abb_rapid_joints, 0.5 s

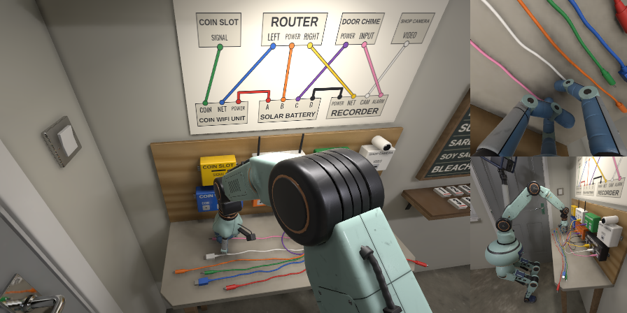R joints -16 34 90 0 45 -87, 502 170 777, -1 6 -100, -23 97 6, 32, tips 0 28 102, 16 10 147, -22 13 149. Torso joints 159. Base. Head -8 34. Camera 69 198 1428, 82 -11 -56, -13 -99 0
MoveAbsJ [-16.5,34.2,89.7,0.1,44.9,-87.3], vmax, fine, tool0;
g_MoveTo 32.5;
Set_thumb [0.0,28.1,102.1];
Set_index [16.4,9.6,146.7];
Set_middle [-22.1,13.0,149.4];
Set_torso [159.4];
Set_base [0.0,0.0,0.0];
Set_head [-7.5,34.1];

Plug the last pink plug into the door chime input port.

MoveAbsJ [-16.7,29.8,91.7,-0.4,47.3,-83.1], vmax, fine, tool0;
g_MoveTo 31.4;
Set_index [16.3,9.7,146.6];
Set_middle [-20.5,11.9,149.4];
Set_head [-7.5,34.2];
